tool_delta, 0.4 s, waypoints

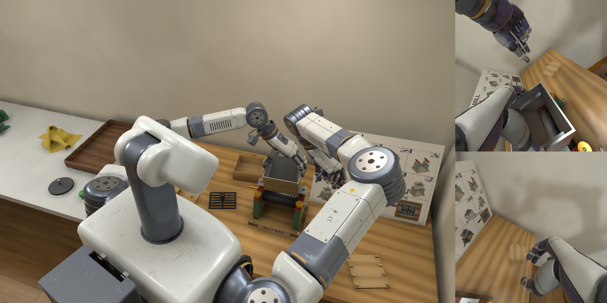R 280 754 776, 0 100 0, 83 0 -55, 35, tips 15 22 125, 24 72 125, 6 72 126, -10 41 66, -21 39 60. L 165 813 894, 1 100 0, -94 1 35, 96, tips 16 19 119, 21 -113 119, 4 -111 124, -12 -111 119, -28 -106 101. Base. Camera 1780, -2 63 78, 100 3 0

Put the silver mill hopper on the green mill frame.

R500500500500500500499t500500500i500500500m500500500r500500499l500500500 L498501504500501504500t496490502i499509503m501516502r500507502l500500500 B500500500
